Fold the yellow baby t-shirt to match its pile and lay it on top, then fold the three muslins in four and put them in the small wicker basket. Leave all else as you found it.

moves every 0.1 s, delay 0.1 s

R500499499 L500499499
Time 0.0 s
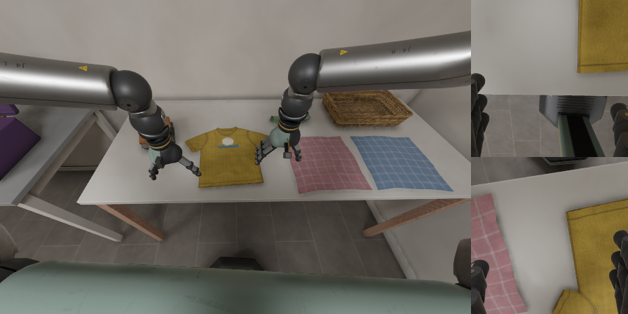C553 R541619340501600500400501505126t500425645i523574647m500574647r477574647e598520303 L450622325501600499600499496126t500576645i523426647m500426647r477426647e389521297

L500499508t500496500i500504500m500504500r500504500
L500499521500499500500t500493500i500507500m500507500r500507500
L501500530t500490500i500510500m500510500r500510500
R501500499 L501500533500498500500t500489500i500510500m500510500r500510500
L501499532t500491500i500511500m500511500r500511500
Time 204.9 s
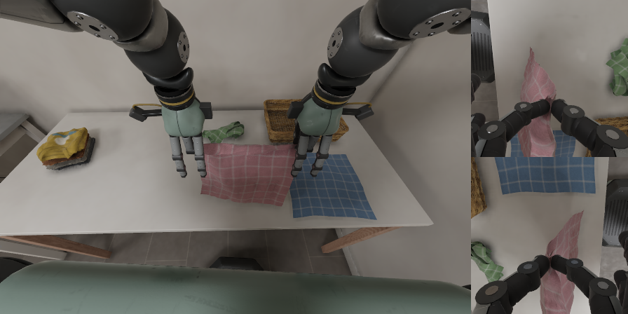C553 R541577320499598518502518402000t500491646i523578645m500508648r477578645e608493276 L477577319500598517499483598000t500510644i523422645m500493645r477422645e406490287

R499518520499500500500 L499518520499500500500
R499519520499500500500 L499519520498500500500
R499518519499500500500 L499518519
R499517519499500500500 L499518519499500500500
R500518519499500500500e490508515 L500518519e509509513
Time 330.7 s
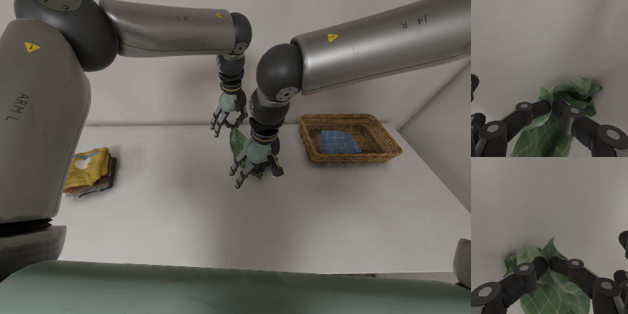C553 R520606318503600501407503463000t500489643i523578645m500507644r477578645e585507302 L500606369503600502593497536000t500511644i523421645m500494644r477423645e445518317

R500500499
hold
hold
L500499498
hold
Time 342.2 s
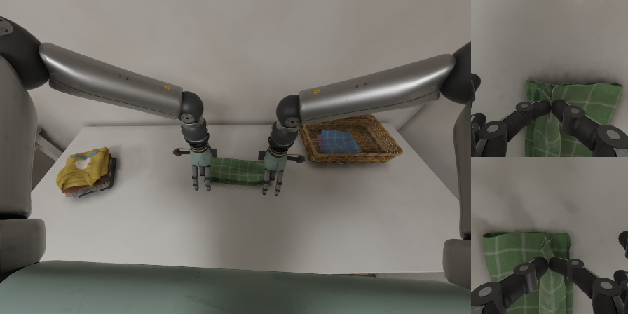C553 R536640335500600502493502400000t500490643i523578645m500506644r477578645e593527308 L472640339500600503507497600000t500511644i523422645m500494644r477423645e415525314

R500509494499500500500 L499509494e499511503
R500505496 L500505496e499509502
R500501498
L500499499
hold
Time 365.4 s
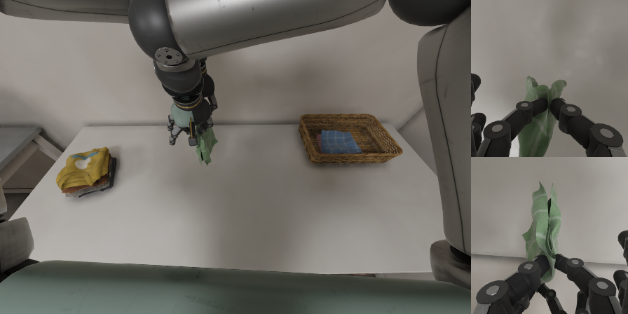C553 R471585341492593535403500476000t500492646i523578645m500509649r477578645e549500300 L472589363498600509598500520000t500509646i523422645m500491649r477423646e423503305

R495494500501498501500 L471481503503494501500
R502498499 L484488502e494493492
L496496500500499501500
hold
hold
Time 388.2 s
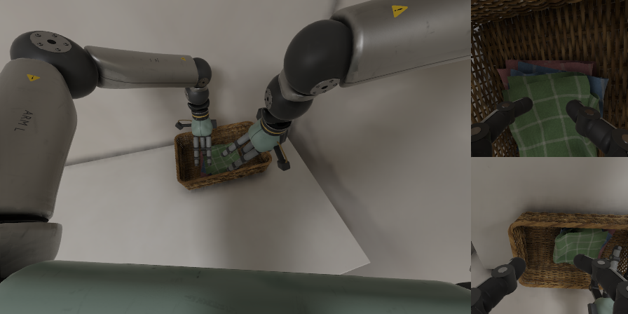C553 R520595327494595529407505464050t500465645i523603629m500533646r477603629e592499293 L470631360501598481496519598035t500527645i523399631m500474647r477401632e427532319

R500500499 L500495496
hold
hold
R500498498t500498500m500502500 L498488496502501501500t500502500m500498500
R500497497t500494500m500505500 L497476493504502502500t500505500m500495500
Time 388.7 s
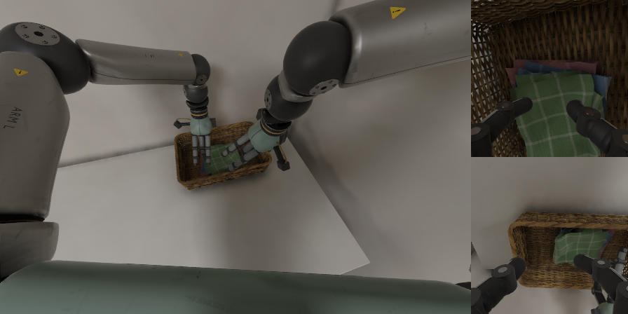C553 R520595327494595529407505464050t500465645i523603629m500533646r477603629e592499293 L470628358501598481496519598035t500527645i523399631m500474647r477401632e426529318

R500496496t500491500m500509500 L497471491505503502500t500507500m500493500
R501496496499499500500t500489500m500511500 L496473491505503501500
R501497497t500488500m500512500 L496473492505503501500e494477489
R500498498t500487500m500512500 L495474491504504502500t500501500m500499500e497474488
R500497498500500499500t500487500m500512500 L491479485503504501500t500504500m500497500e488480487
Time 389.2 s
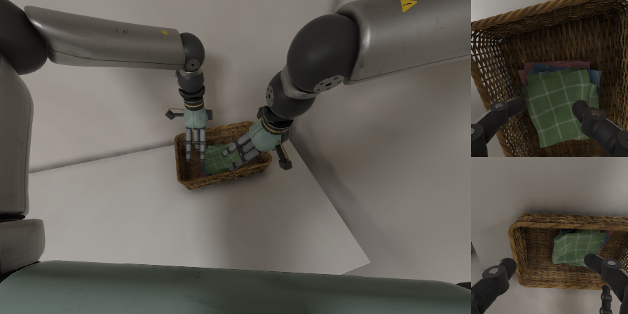C553 R520593326493596528407504463075t500453645i523603629m500546646r477603629e593498293 L468613355497599490501510600049t500534645i523399631m500467647r477401632e420518313

R500497497t500489500m500510500 L486484478503505499500t500507500m500493500e476486485
R500497497 L482487475503505499500t500510500m500490500
R500497497 L481487475503505499500t500512500m500489500
R500497497499500500500 L483488475502505499500t500513500m500488500
R501497497 L484487476502505499500t500513500m500488500
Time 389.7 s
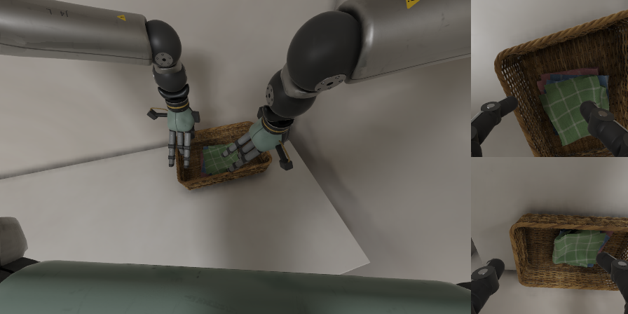C553 R520592325494596528407505463098t500442645i523603629m500557647r477603629e593498292 L460606344497600497511504599069t500544645i523399631m500457647r477401632e407510304

R501497498 L483487475502506499500t500513500m500488500
R501497498 L483487475502506499500t500510500m500490500
R500497497 L483487475503505499500t500507500
R500497497 L483487475503505499500e476497475
R501497497499500499500 L483488475502505499500
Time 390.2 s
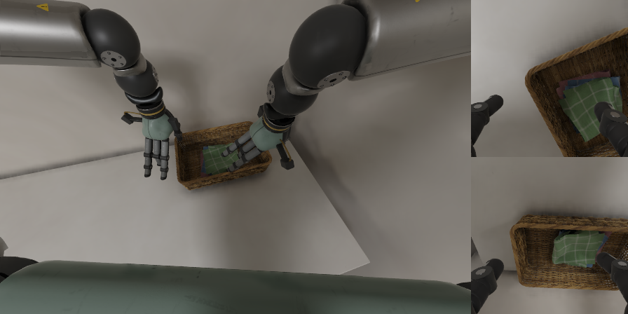C553 R520591324494596527407505463099t500441645i523603629m500558647r477603629e593497292 L451599331500600502521498598098t500558645i523399631m500442647r477401632e392508292

R502497497 L483487475502505499500
R501497498 L483487476502505499500e480497471
R501498498e499497498 L484488477502505499500e483495471
R501498497 L491493485501503500500
L498497494
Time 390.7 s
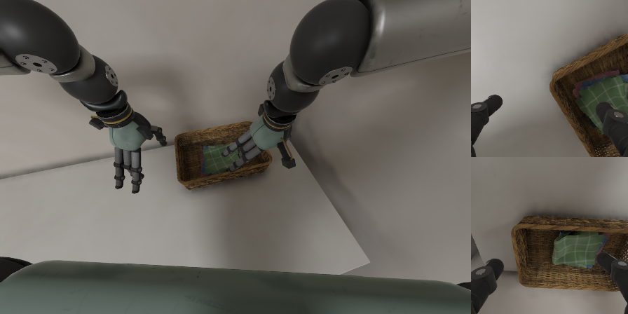C553 R521590324495596526407505463099t500441645i523603629m500558647r477603629e593496291 L442593318502600507530493595100t500559645i523399630m500442647r477401632e379507276

R501500500
hold
hold
hold
hold
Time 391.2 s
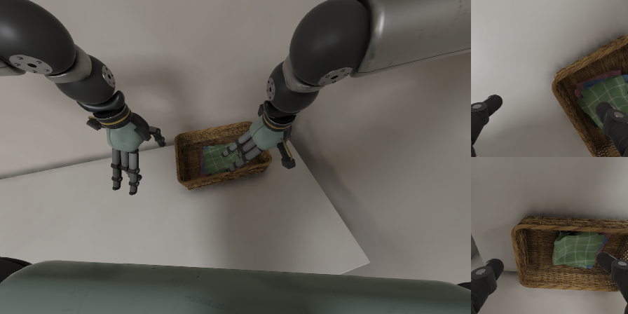C553 R521590324495596526407505463099t500441645i523603629m500558647r477603629e593496290 L441593318502600506530494595100t500559645i523399630m500442647r477401632e378507275

L501499498
hold
hold
hold
hold
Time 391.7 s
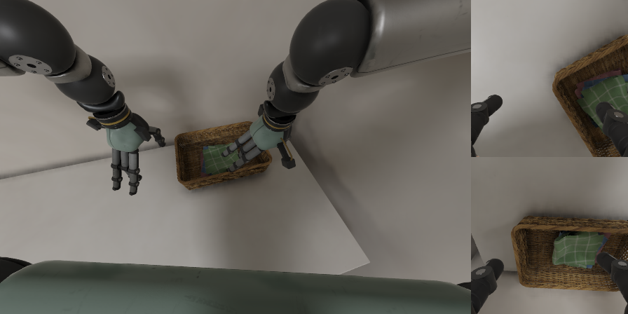C553 R521590324495596526407505463099t500441645i523603629m500558647r477603629e593496291 L442593318502600506530493595100t500559645i523399630m500442647r477401632e378507275

hold
hold
hold
hold
hold
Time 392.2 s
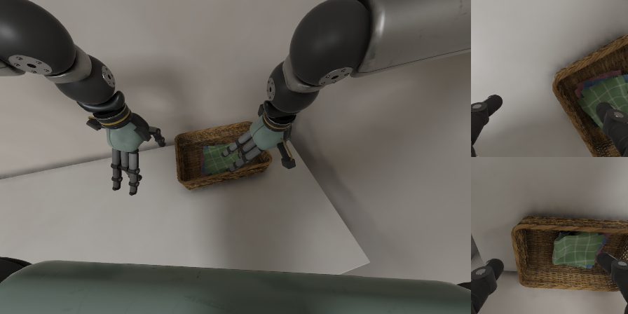C553 R521590324495596526407505463099t500441645i523603629m500558647r477603629e593496291 L442593318502600506530493595100t500559645i523399630m500442647r477401632e379507275

done
